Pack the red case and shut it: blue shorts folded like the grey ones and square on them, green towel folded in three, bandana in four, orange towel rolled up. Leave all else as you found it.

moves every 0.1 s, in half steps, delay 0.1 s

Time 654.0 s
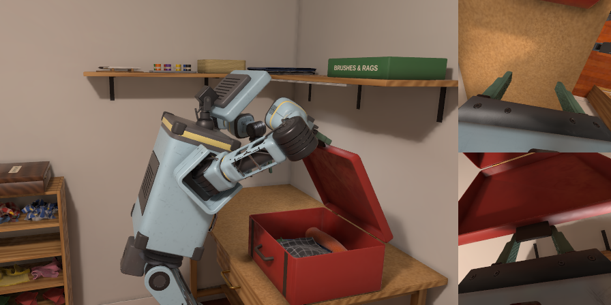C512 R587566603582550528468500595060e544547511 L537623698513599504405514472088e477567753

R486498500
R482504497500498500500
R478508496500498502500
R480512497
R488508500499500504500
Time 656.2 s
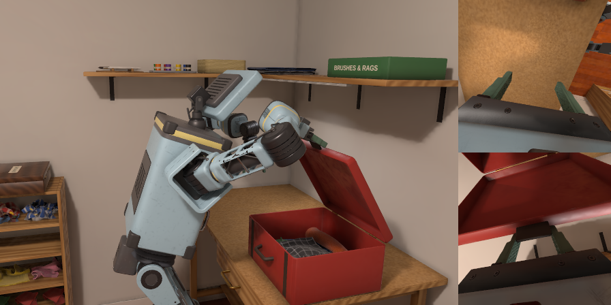C512 R583568601582550529467500594060e535552509 L528623700514599504405514472088e469567755

R525502494 B489507500
R527502494e498502498 B489507501
R528502493 B488507501
R530502493 B488508500
R530502493 B488508500
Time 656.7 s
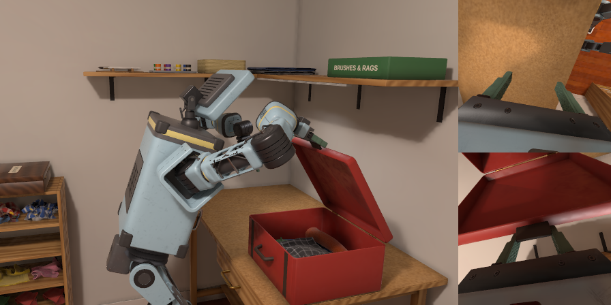C512 R583568601582550529467500594060e528554510 L521623703514599504405514472088e461568757

R532502493 B487508500
R532502493 B486508500
R532504491 B486509500
R534502492 B486509500
R536502492 B486509500
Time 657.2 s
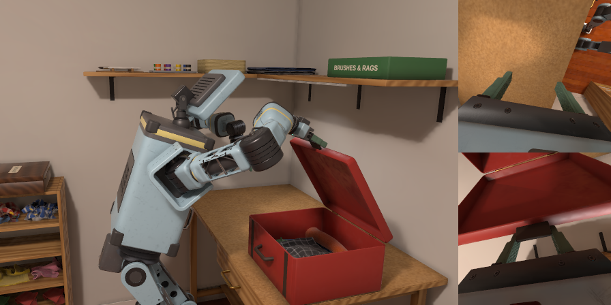C512 R583568601582550529467500594060e520556512 L512623705514599504405514472088e453567760

R534502492 B486509500
R534504492 B486509500
R534502492 B486509500
R534502492 B486509501
R534502492 B486509501
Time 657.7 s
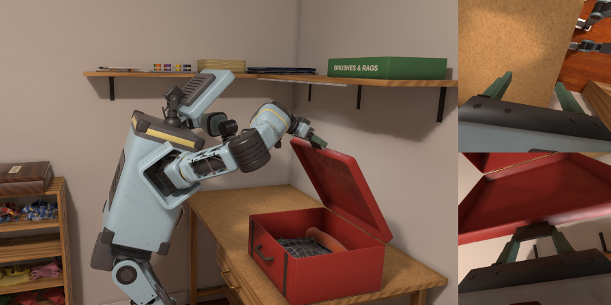C512 R583568601582550529466501594060e512558515 L503623708514599504405514472088e444567762

R534504494e503496507 B486509500
R534504494 B486509500
R534504494 B486508500
R534502494 B487508500
R532504493 B487508500
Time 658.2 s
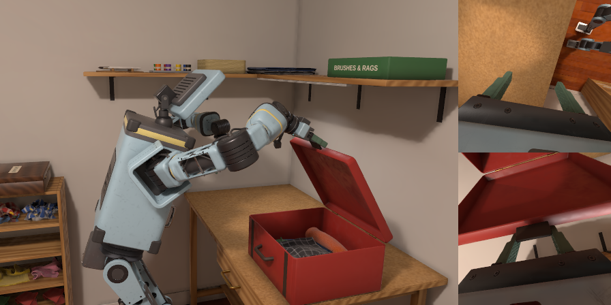C512 R583568601582550529466501594060e505558518 L494623710514599504405514472088e435568765

R530504493 B488508500
R529504495 B488508500
R529504495 B488507500
R527504494 B489507500
R525504494 B490507501
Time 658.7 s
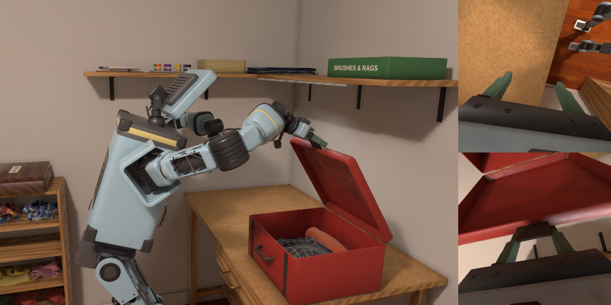C512 R583568601582550529466501594060e499559522 L487623713514599504405514472088e428568767

R525502496 B490506500
R523502498 B491505500
R521504497 B492505500
R519504497 B492505500
R519504497 B493505500
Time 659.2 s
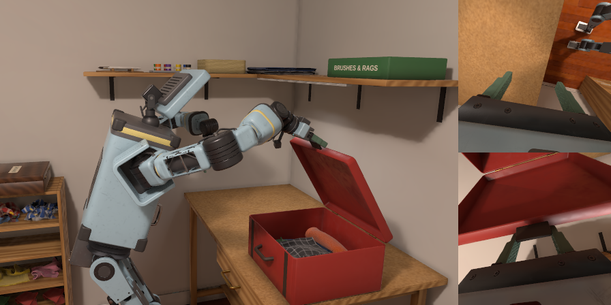C512 R583568601582550529466501594060e494560525 L481623714514599504405514472088e422568768

R514504498 B494504500
R514502500 B495503500
R512502500 B495503500
R510502500 B496503500
R508504501 B497502500
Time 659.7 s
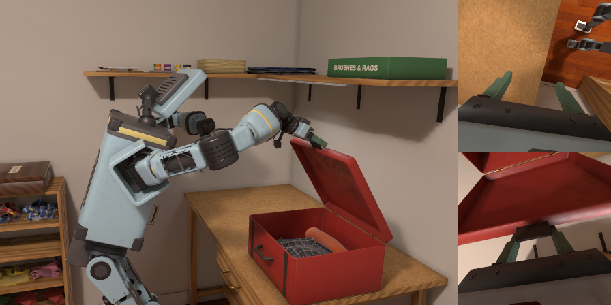C512 R583568601582550529466501594060e492560527 L478623715514599504405514472088e419568770

R506502503
R504502503 B499500500
hold
hold
R490506496
R481512495499502504500
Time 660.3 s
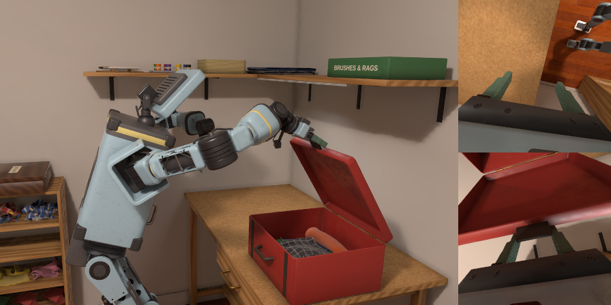C512 R583568601582550529466501594060e491560526 L477623715514599504405514472088e418568770

R475518492
R471522491499500506500
R467526488
R466528488499500508500
R464530488
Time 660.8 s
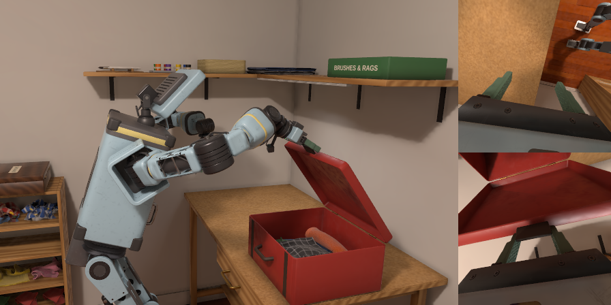C512 R575573599581551528467501594060e488563520 L477623715514599504405514472088e418568770

R464532488499500506500
R466534486499500508500
R466534486
R468536486499502506500
R469536489499500506500
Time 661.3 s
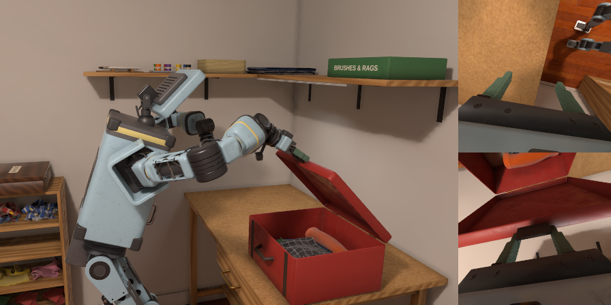C512 R564582595579555527467501594060e483568514 L477623715514599504405514472088e418568770

R470538487499500508500
R470538487
R472538487499500506500
R472538487499500506500e484510487
R474540487499502506500e484508485
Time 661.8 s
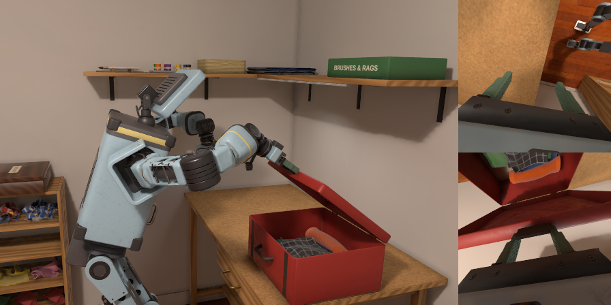C512 R556592592577558527467501594060e479572509 L477623715514599504405514472088e418568770

R472542487
R474542487497500508500
R478542488
R477544490497500506500
R480546488
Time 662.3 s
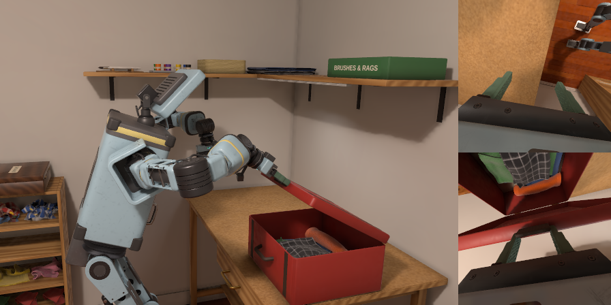C512 R548603590575560527466500594060e474576505 L477623715514599504405514472088e418567770

R481546491499502506500
R483548491499502506500
R487544492497502506500
R489538492
R497522495
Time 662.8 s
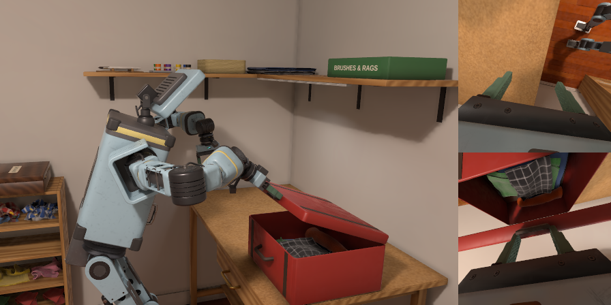C512 R542614588573563526467500594060e471580502 L477623715514599504405514472088e418568770

hold
hold
hold
R500510498498500502500
R492518497
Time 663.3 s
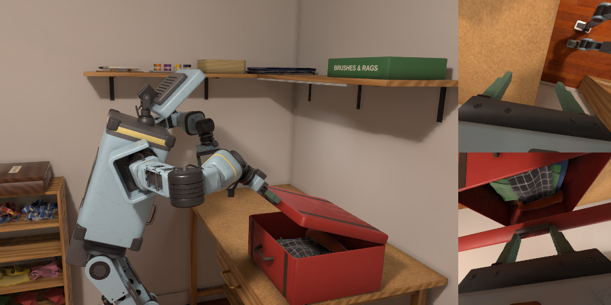C512 R541617587573564526467500594060e471581502 L477623715514599504405514472088e418567770

R490526496
R490530496
R490534496500502502500
R490536496
R490536496498500502500
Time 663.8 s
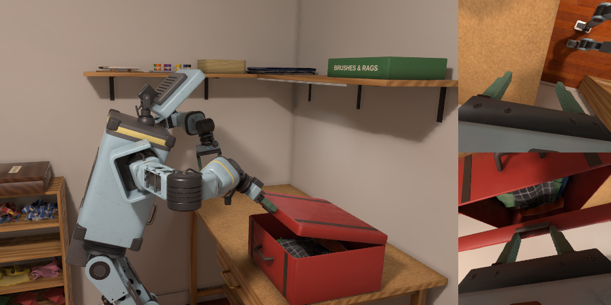C512 R538626586572564526467499594060e470584501 L477623715514599504405514472088e418567770

R492536497498500502497
R492536497498500502497
R492536497500500502500
R494530497500500502497
R498516500
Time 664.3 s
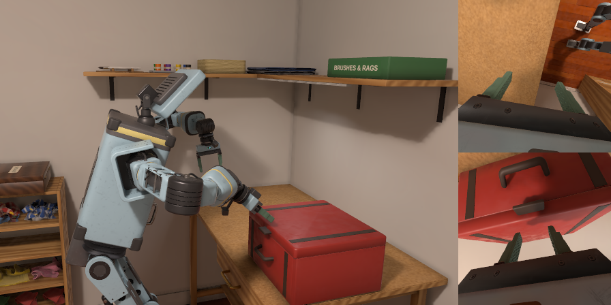C512 R536635585571566525467500594051e470586500 L477623715514599504405514472088e418567770

R500506500500500500497
hold
hold
R490482496497500508511
R483464491495500515524
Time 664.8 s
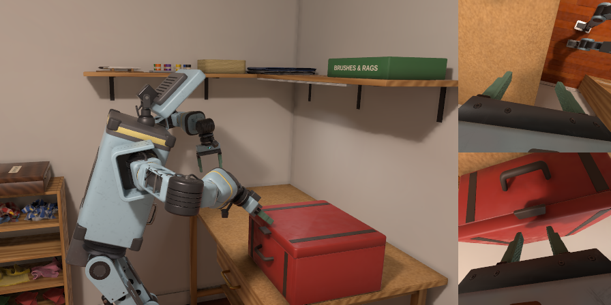C512 R535634585570568524467500594051e469586500 L478623715513599504405514472088e418568770

R479458490495500517500
R479458492495500519520
R479458492493500519500
R479458492493500519512
R479460490495500519500
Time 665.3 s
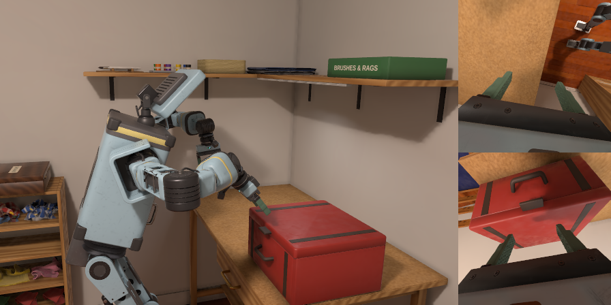C512 R529623582557580520467500594097e469582500 L477623715514599504405514472088e418568770

R477458490495500517513
R477458490493500517500
R481460493493500517500
R489476496496500511500
hold
